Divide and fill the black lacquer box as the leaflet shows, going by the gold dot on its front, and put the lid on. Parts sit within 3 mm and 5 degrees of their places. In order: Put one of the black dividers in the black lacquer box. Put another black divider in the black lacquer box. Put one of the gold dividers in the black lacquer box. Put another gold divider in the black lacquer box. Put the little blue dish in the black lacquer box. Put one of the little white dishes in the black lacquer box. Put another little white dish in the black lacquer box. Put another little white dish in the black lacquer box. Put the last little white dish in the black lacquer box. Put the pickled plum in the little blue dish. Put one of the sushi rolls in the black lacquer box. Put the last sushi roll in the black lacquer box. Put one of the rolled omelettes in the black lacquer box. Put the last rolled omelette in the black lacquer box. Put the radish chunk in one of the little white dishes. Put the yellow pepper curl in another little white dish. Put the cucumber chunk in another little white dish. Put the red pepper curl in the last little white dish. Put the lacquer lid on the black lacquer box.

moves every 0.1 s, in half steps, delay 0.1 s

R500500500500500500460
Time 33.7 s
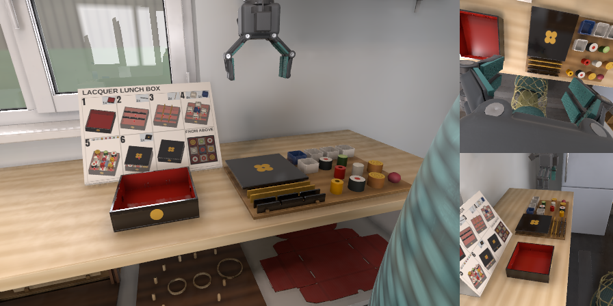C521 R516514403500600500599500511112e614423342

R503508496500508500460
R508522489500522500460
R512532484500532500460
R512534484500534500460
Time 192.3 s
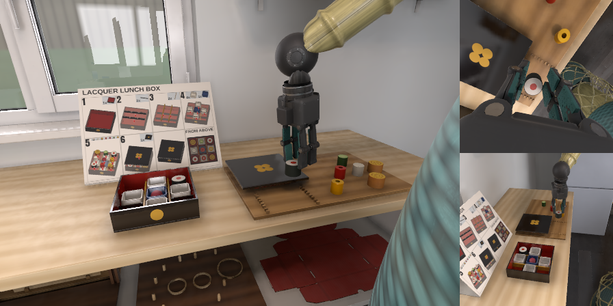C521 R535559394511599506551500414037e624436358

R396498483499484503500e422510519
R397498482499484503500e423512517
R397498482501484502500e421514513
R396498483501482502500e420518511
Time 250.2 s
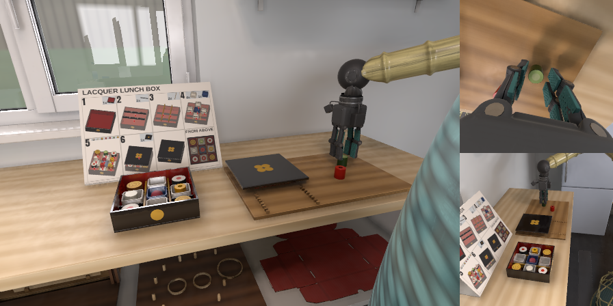C521 R588575440500600500597500525040e684490372

hold
R500498500500500500484
hold
hold
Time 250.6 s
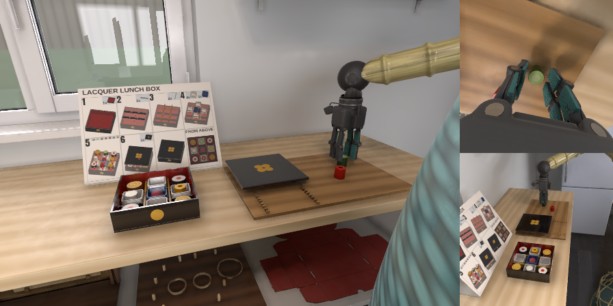C521 R588575440500600500597500525034e684490373

hold
hold
hold
R497476499e501496497
R497452499e501488493
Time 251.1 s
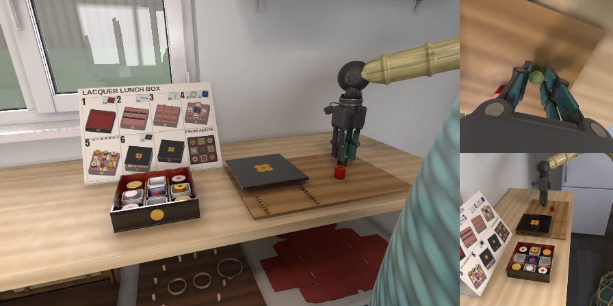C521 R588574440500600500597500525027e684490372

R495434498e497476490
R484428495e490472494
R456446490e472472506
R430476483e452476521
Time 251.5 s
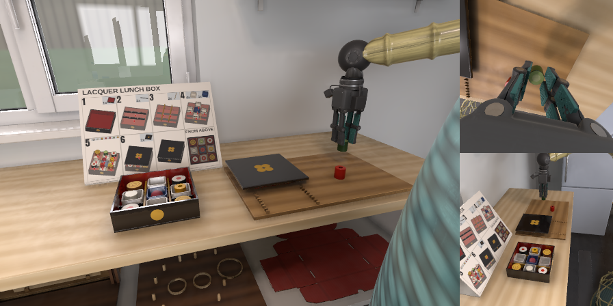C521 R585561439500600500597500525027e684485371

R407492479e436478530
R396496476e428482534
R395498474e423486534
R395498474e421484531
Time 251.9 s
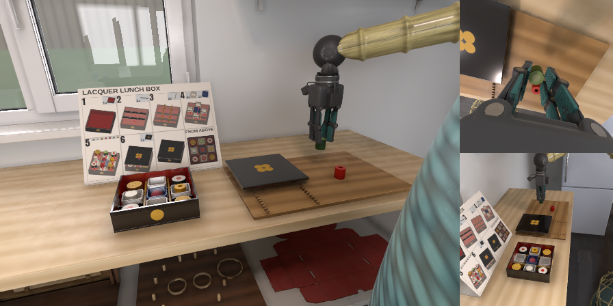C521 R562559434500600500597500525027e666479378

R394498475500500500500e419486530
R394498475e415488528
R393500474e416490525
R393498474e414492521
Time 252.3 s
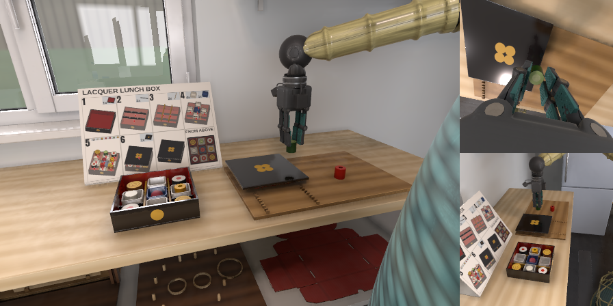C521 R541559429501600500597499525027e652477383

R394496475e412492518
R395498474e411496516
R396498476e412496513
R395500474e408500511
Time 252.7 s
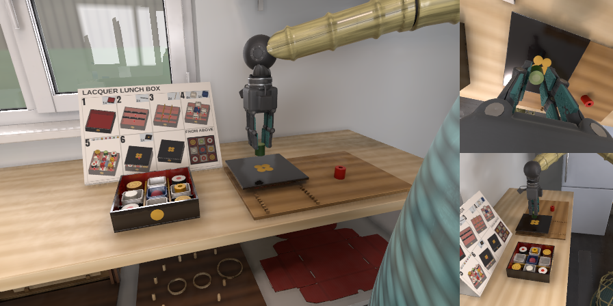C521 R514558423501600500597499525027e626475389

R395500474e406502507
R394498475e406502503
R394496475e404504499
R395498474e404506495
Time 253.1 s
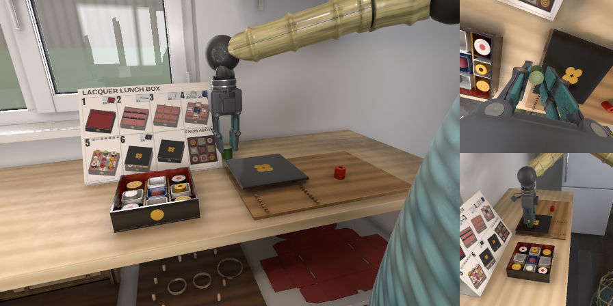C521 R494558418501600500597499525027e610475390

R395500474e405508492
R395498474e404512490
R395500474e404514486
R396504476e402518482
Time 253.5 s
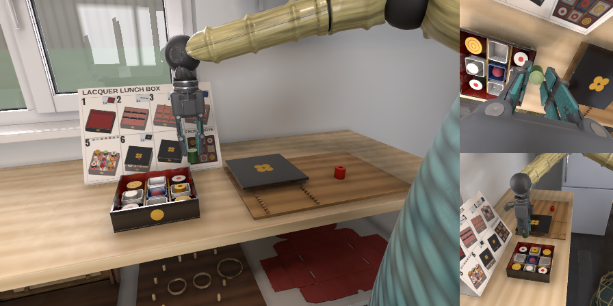C521 R467558412501600499597499525027e582478387

R404508477e410520480
R417512481e423522483
R446516488e449518489
R472518495e475514495
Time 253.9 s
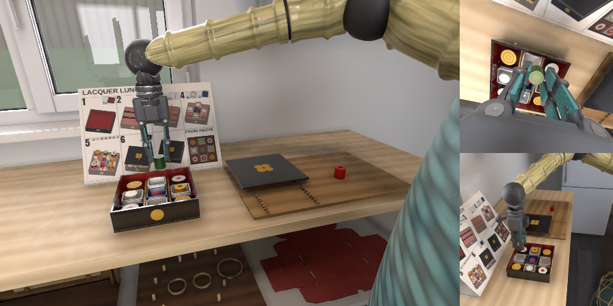C521 R450560408501600499597499525027e567482384

R490510499
hold
hold
hold
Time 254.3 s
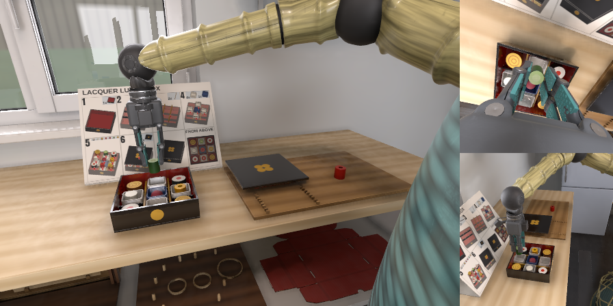C521 R448562407500600500597500525027e564484383

hold
hold
hold
R503500501
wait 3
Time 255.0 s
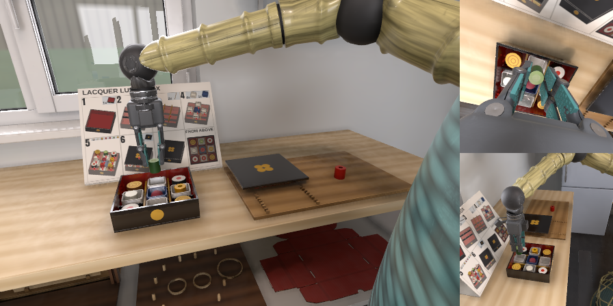C521 R448562407500600500597500525027e564484383

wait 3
R500520500
R500540500
R500550500e496524509
R500548500e499526510
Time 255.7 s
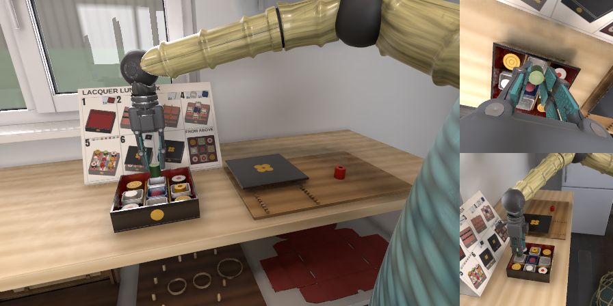C521 R448566408500600500597500525027e564486384

R501540497e497518506
R499526498e497512504
R500512500
R500504500500500500507
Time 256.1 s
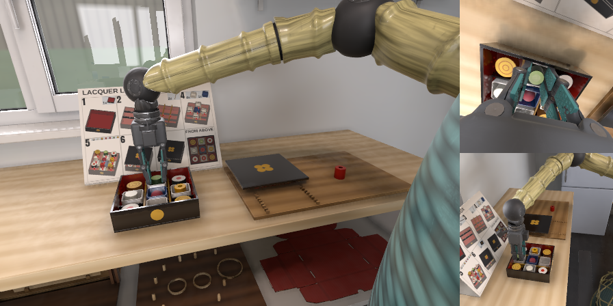C521 R448575408500600500597500525027e563490385

hold
hold
hold
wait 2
R500478500
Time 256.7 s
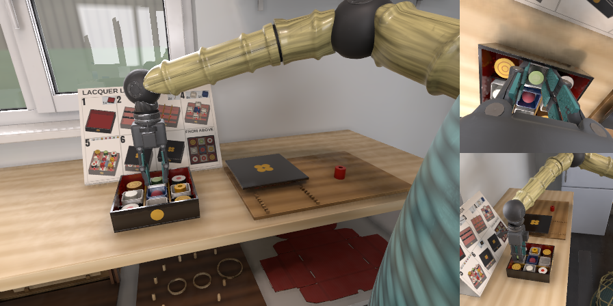C521 R448575408500600500597500525034e563490386

R502454499
R511446499e516474496
R522452502500500500506e528476501
R547470507e548474508
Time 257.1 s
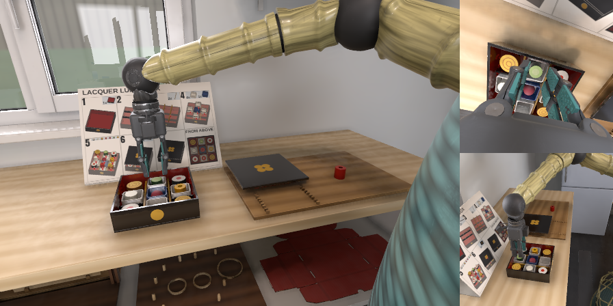C521 R450566407500600500597500525034e566485385

R570484508e568474513
R591492508e586476517
R602498509e598478518
R608500510e602480516
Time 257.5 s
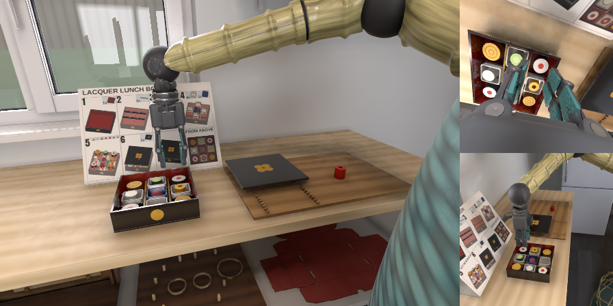C521 R463563409500600500597500525040e579480387

R608500510e601484511
R607498508e600484505
R607500508e601488502
R608500510e599492499
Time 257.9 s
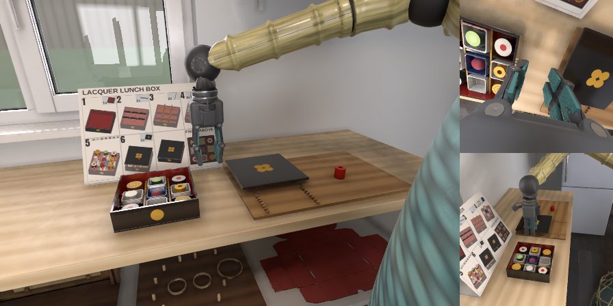C521 R490563411500600500597500525040e608475389

R606500511e599492494
R606498511e598496493
R608500510e598498488
R608500510e598498484
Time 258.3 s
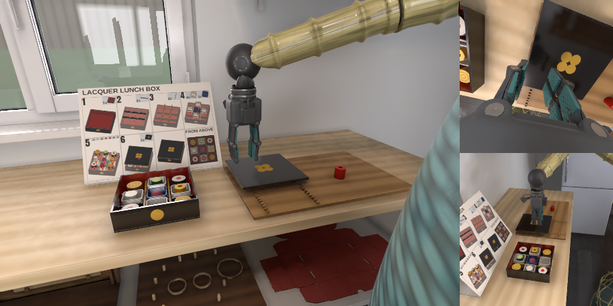C521 R514563413500600500597500525040e630474387

R608498510e601502480
R606498511e597504477
R605502509e597506473
R605500509e593508470
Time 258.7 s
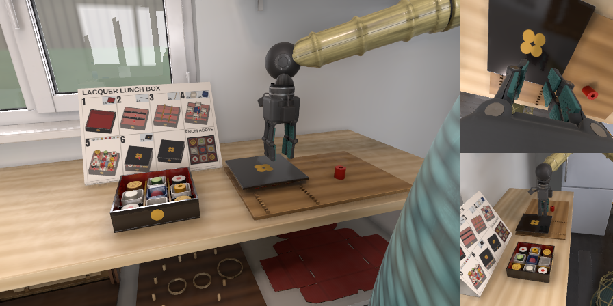C521 R535563415500600500597500525040e647475384

R608500510e593510466
R608502510e591514462
R602506509e587518463
R593512509e577520466
